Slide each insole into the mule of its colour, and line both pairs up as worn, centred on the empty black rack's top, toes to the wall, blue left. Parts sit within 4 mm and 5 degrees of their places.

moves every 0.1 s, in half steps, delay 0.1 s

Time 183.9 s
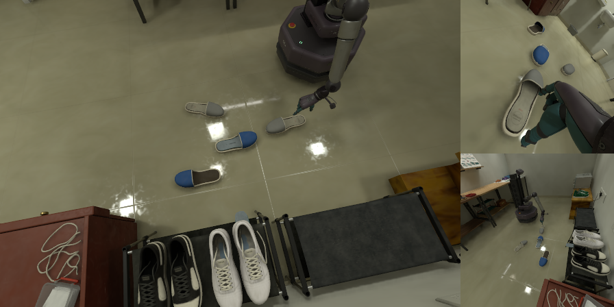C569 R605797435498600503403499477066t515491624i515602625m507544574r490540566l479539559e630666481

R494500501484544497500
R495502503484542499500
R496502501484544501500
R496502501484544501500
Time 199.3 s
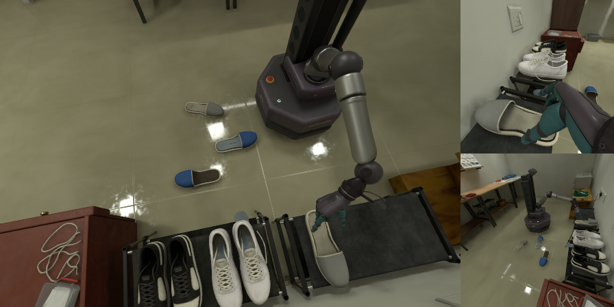C569 R582706262511581443402500481064t515493625i515600625m507543574r490540566l479539560e593646385

hold
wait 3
R500460502
R500422502
R500398502
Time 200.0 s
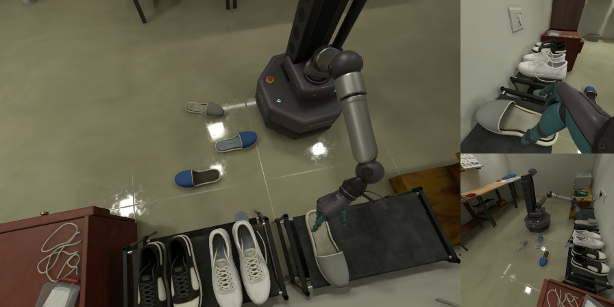C569 R582703262511581443402500481064t515493625i515600625m507543574r490540566l479539560e593646385

R500406502
R500438500
hold
hold
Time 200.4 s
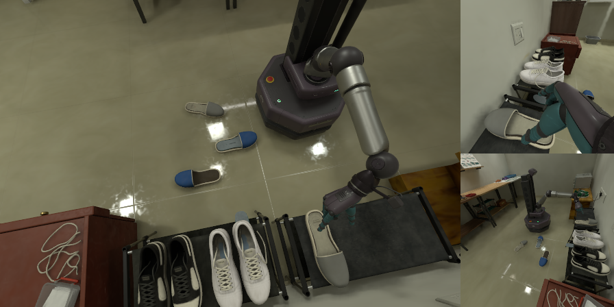C569 R582688262511582443402500481064t515493625i515600625m507543574r490540566l479539560e593643387

hold
R500498502
B499500500
B496498500
B489494501
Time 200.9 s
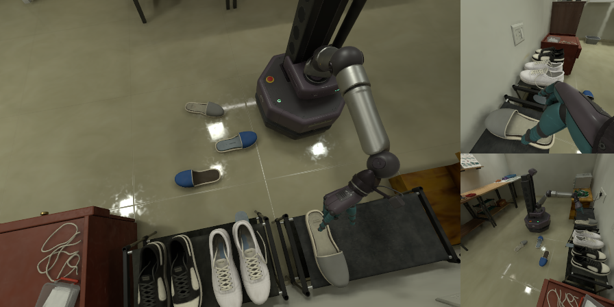C569 R582688262511582443402500481064t515493625i515600625m507543574r490540566l479539560e593643387

B480490502
B471485503
B463481504
B457478505
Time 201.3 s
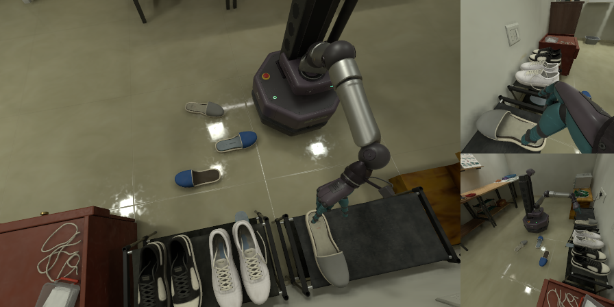C569 R576688270511581443402500481064t515493625i515600625m507543574r490540566l479539560e587643393

B452475506
B447472506
B442470506
B439468506
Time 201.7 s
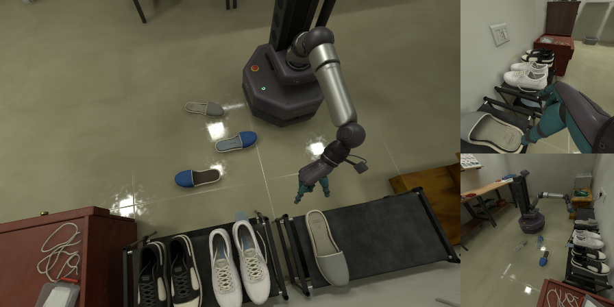C569 R563688287512582443402500479064t515493625i515600625m507543574r490540566l479539560e573643409

B438467507
B437467507
B437468507
B439468507
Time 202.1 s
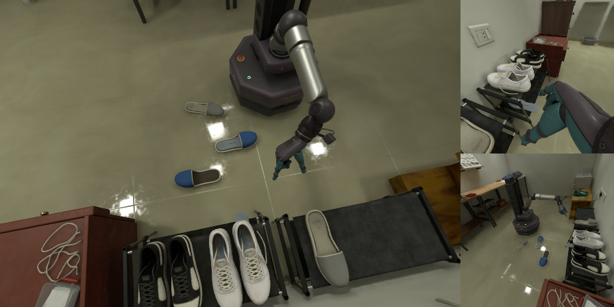C569 R546688308513581444403500477064t515493625i515600625m507543574r490540566l479539560e554643430

B442469507
B445471506
B450474505
B456477505
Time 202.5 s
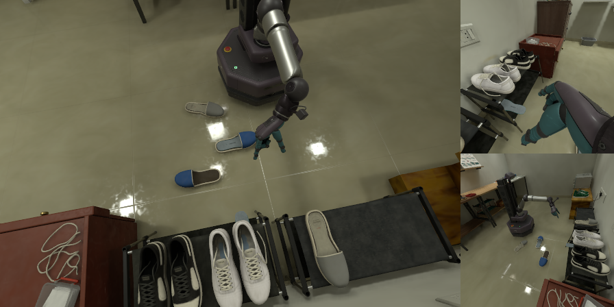C569 R530688327515581444403500475064t515493625i515600625m507543574r490540566l479539560e535643450

B463481504
B469485503
B477488502
B485492502
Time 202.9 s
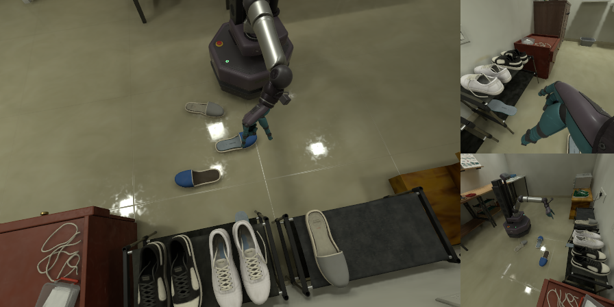C569 R520688339515581444403500474064t515493625i515600625m507543574r490540566l479539560e522644463

hold
B497497501
B495491501
B489482502
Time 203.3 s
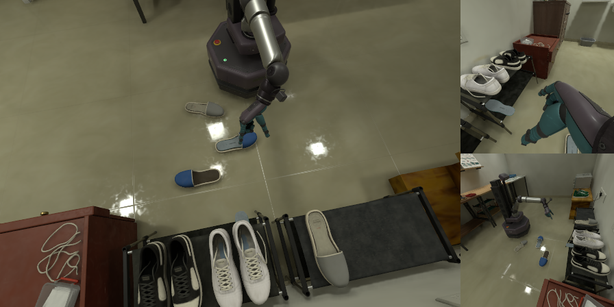C569 R518688341515582444403500474064t515493625i515600625m507543574r490540566l479539560e519644466

B483474503
B479468503
B475462504
B472456505
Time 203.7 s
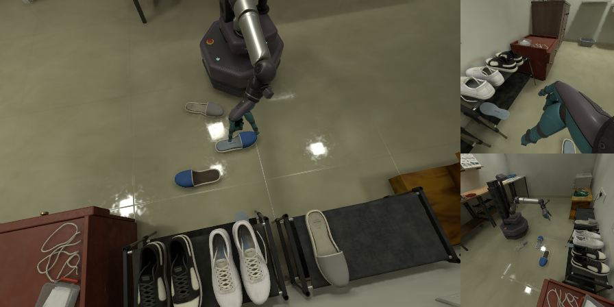C569 R506688344516581444404500473064t515493625i515600625m507543574r490540566l479539560e508643468

B469450506
B467446506
B465443506
B463442506
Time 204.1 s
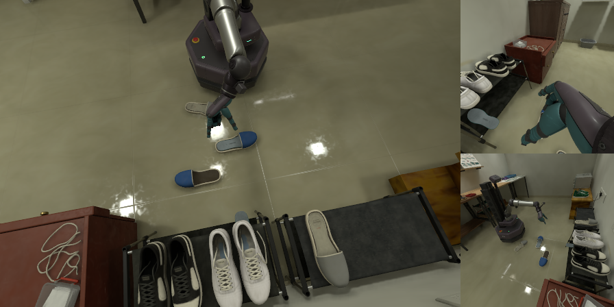C569 R485688349517581444404500472064t515493625i515600625m507543574r490540566l479539560e486643473

B462440506
B462439506
B462439507
B463441507
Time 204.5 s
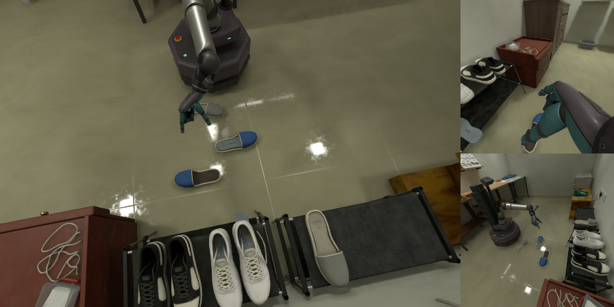C569 R459688354518581445405500470064t515493625i515600625m507543574r490540566l479539560e458643479

B465444506
B467447505
B469451505
B472456505
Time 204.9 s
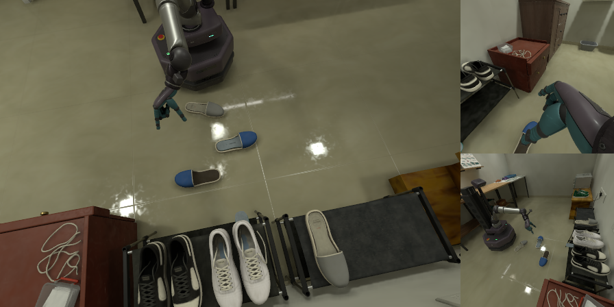C569 R435688359519581445405500468064t515493625i515600625m507543574r490540566l479539560e431643483

B476462504
B480468504
B484475503
B489482502
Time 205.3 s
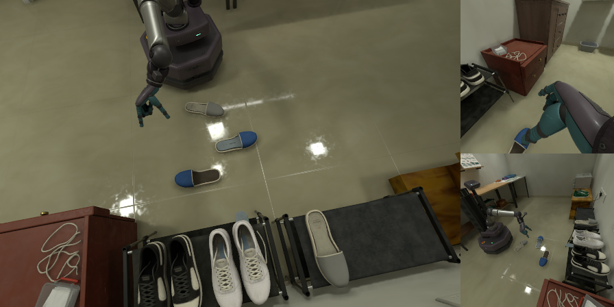C569 R419688362520581445406500467064t515493625i515600625m507543574r490540566l479539560e412643486

B494490501
B498494501
B500489501
B501475502
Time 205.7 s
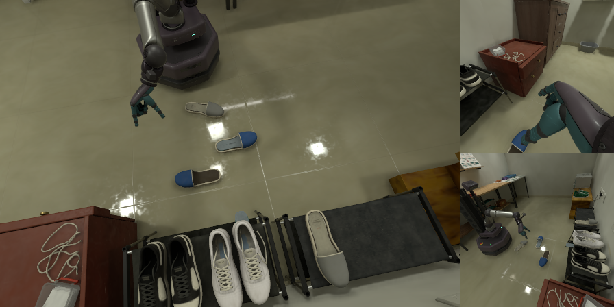C569 R415688362520581445406500466064t515493625i515600625m507543574r490540566l479539560e406644487

B502459504
B502447505
B502441505
B502440505
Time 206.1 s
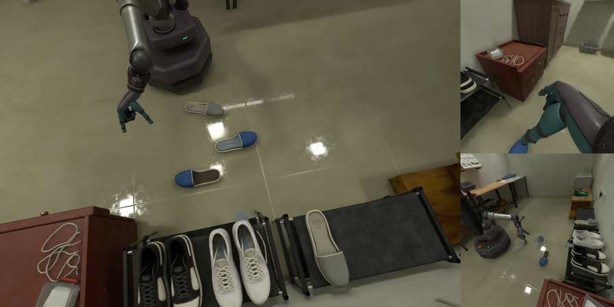C569 R401688354520581446406500466064t515493625i515600625m507543574r490540566l479539560e394643480

B503444505
B503451505
B502462504
B501476503
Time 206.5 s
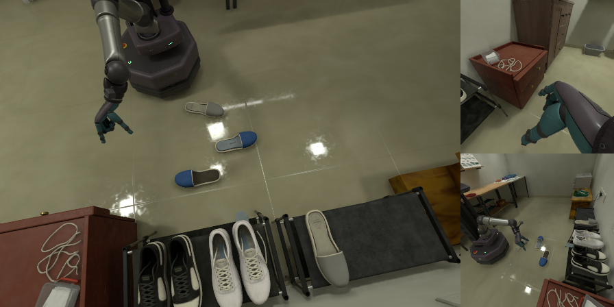C569 R384688343521582446407501464064t515493625i515600625m507543574r490540566l479539560e374643469

B500490501
B503491501
B509480502
B516464503
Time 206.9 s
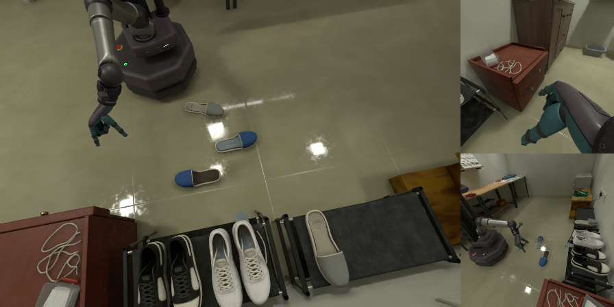C569 R380687340521581446407500464064t515493625i515600625m507543574r490540566l479539560e368643466

B521452504
B523447505
B523447505
B521452505
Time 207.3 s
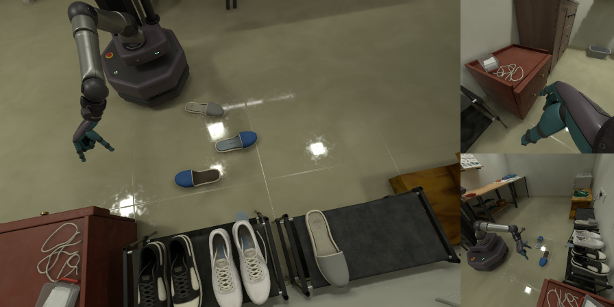C569 R369688324522582446407500463064t515493625i515600625m507543574r490540566l479539560e356644450

B517461504
B511474503
B505488501
B505494501
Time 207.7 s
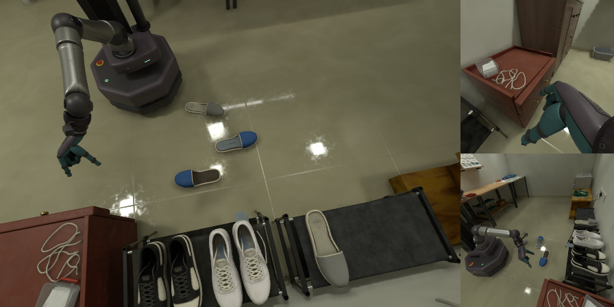C569 R360688311523582447408501461064t515493625i515600625m507543574r490540566l479539560e345643436

B512491501
B523481503
B533471504
B541464505
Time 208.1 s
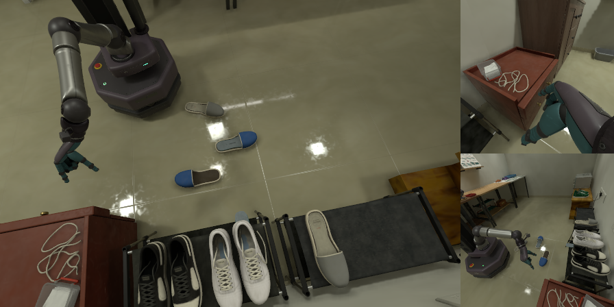C569 R360688304523581447408500461064t515493625i515600625m507543574r490540566l479539560e344644430

B546460505
B548458505
B548458505
B546460505
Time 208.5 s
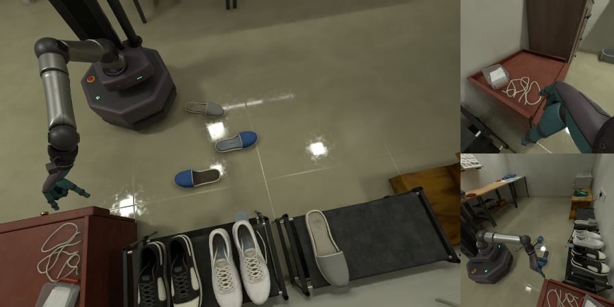C569 R357688278524582447409500460064t515493625i515600625m507543574r490540566l479539560e339644406

B543464505
B536469505
B528476504
B519484502
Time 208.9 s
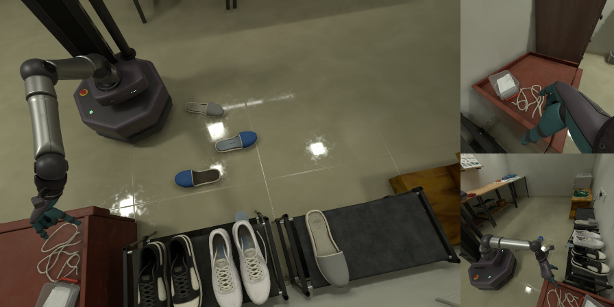C569 R355688257525582448409500458064t515493625i515600625m507543574r490540566l479539560e335643382

B509492501
B507496501
B514495502
B529491503
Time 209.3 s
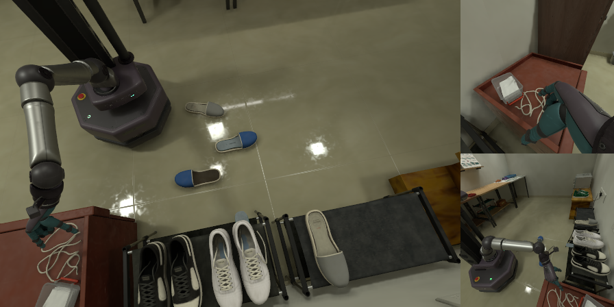C569 R355687251525581447409500458064t515493625i515600625m507543574r490540566l479539560e334643375

B542486504
B552482505
B557479505
B560478506
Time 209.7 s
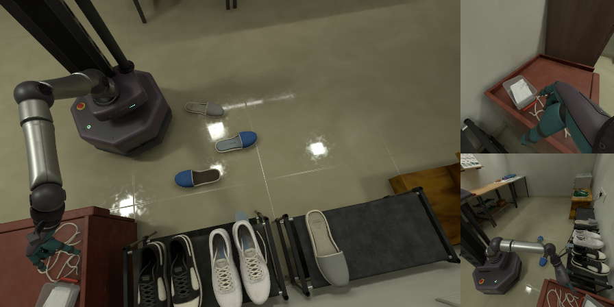C569 R361688232525581448410500457064t515493625i515600625m507543574r490540566l479539560e339644359

B559479506
B555481506
B547484504
B538487504
